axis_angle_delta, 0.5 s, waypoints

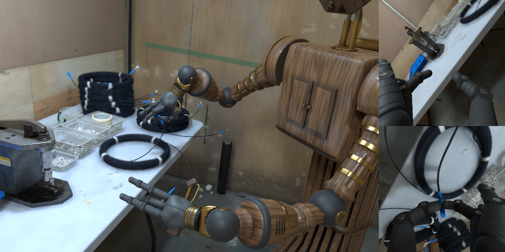R 493 -453 891, 33 -29 -90, 94 2 34, 0, tips 0 -11 129, 23 77 145, 0 7 131, -23 84 143. L 718 50 855, 48 -85 -24, -63 -14 -77, 39, tips 0 30 144, 23 -101 131, 0 -28 146, -23 -100 131. Camera 965 751 1381, -42 -83 -36, -90 42 7

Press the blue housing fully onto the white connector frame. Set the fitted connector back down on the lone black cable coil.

right position: 3.3 -3.7 -3.9; rotation: -0.14 0.46 0.88 27.9; gripper: 0.0; thumb: 0.0 0.6 -0.3; index: 0.0 0.0 0.0; middle: 0.0 -1.2 -0.9; ring: 0.0 0.5 -0.3
left position: 0.0 -0.1 0.1; rotation: -0.12 -0.37 -0.92 0.1; gripper: 4.0; thumb: 0.0 -0.1 0.0; index: 0.0 -0.3 -0.3; middle: 0.0 0.0 0.0; ring: 0.0 -0.3 -0.3
